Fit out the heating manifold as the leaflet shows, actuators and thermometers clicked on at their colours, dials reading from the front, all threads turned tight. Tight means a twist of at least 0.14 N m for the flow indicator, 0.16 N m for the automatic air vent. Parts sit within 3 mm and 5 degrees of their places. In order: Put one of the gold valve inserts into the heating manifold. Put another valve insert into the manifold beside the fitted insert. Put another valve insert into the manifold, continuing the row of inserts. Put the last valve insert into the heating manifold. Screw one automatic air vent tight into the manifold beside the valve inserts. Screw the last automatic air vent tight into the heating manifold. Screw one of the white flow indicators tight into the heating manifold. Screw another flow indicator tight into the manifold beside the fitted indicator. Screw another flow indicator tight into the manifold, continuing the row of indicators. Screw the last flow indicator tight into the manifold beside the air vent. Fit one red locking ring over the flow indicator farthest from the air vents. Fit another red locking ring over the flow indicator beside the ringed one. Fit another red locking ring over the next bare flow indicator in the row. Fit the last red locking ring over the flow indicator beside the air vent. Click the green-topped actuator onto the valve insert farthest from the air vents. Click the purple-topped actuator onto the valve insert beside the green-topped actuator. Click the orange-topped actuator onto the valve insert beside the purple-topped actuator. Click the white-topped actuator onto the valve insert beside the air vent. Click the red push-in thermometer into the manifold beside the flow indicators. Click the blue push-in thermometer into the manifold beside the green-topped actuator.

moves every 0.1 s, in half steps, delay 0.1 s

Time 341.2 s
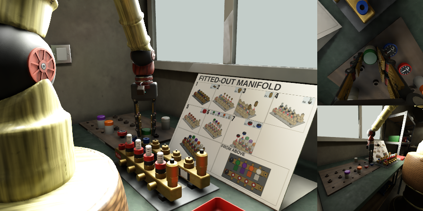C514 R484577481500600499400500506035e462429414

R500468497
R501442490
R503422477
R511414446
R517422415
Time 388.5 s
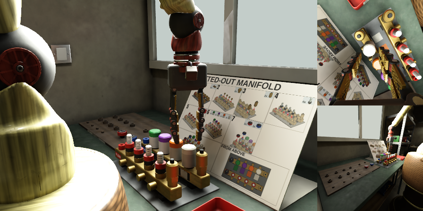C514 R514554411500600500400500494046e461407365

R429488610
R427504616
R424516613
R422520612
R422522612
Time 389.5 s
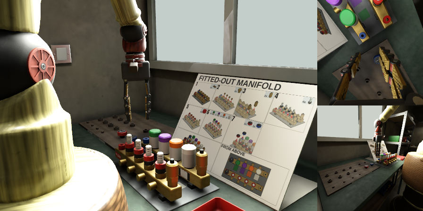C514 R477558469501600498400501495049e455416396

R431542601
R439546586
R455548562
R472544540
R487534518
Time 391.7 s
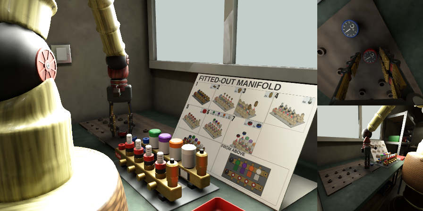C514 R459581496500600500400500494049e450436423

hold
hold
hold
hold
hold
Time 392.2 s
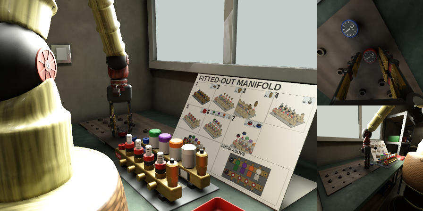C514 R459581496500600499400500495042e450436423

hold
hold
hold
hold
hold
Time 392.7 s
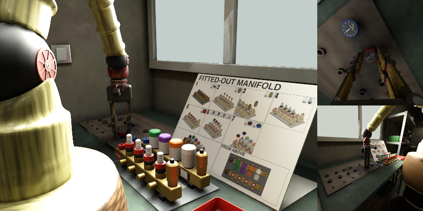C514 R459581496500600499400500495036e450436423

hold
hold
hold
R500482497
R500464494
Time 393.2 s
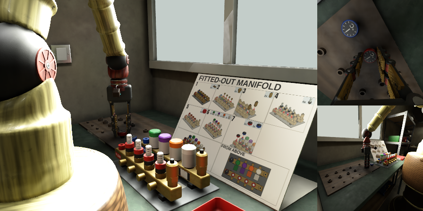C514 R459581496500600499400500495035e450436423

R501438479
R504422453
R510416422
R513424397
R514438381497502500500
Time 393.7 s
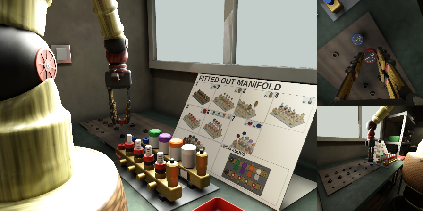C514 R461564485500600501400500495035e450424411

R515450377
R517464373497502500500
R517476373497502500500
R515502385
R511526407496502499500
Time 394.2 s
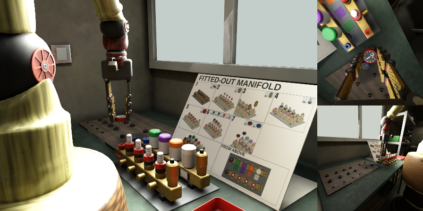C514 R465554453500600501400500497035e449410384

R506544443
R501548476
R500538492500500500500
R499522496
R499504496
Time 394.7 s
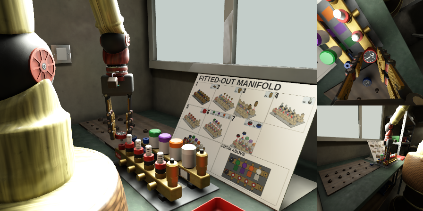C514 R467565443500600499400500498035e450411383

hold
hold
hold
hold
hold
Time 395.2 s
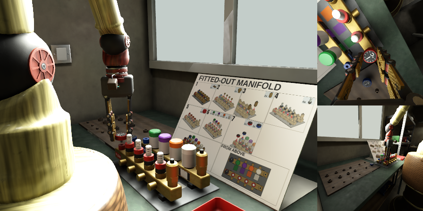C514 R467566442500600499400500498035e450412383

R500502497
R500506497
R500510497
R500508497
R500506497
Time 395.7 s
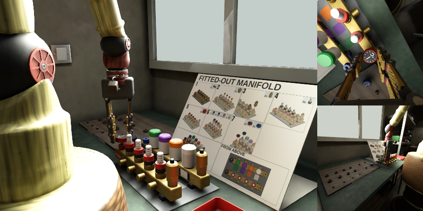C514 R467568442500600499400500498035e451412384

R499502499
R500502497
hold
hold
R500512497
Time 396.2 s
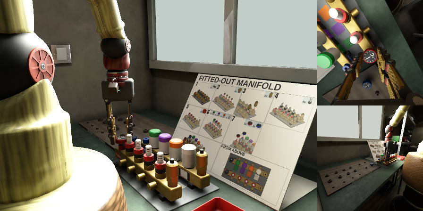C514 R467569442500600499400500498035e451413385

R500524497
R500532497
R500536497
R500538497
R500536497
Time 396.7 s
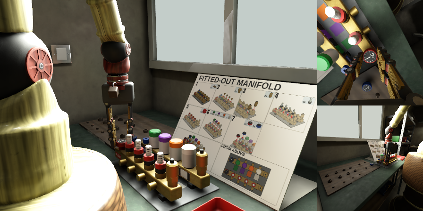C514 R467571442500600499400500498035e452415388

hold
R500534497
R500522497
R500510497
R500506497
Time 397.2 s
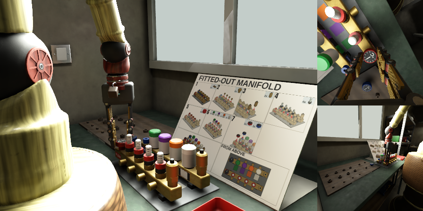C514 R467571442500600499400500498035e452415388

hold
hold
R500502497
R500498497
R500494497
R500492497
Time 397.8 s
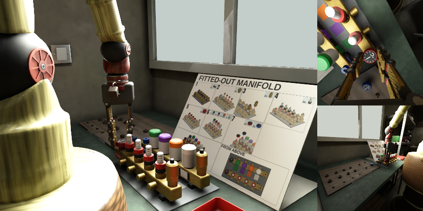C514 R467571442500600499400500498035e452414387

hold
hold
R500492497501500499511
hold
hold
hold
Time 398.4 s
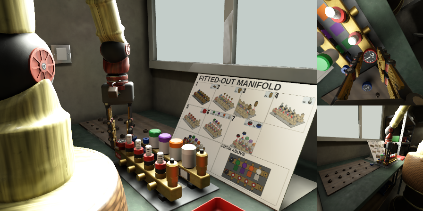C514 R467571442500600500400500498035e451414387

hold
hold
hold
hold
R499496499
hold
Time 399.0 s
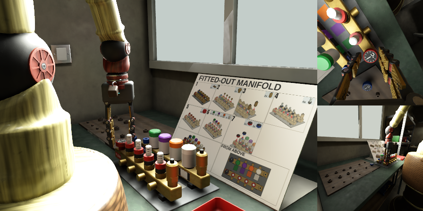C514 R467571442500600500400500498046e451414386

hold
hold
hold
R500482497
R499462499500500500504
R499434501
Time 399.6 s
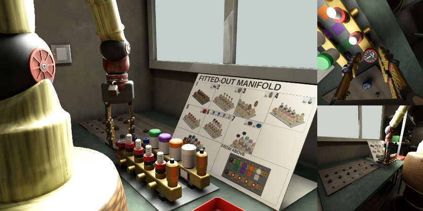C514 R467570442500600500400500498046e451413386

R499420507
R503436534
R506472562
R509518590497498500500
R510552606
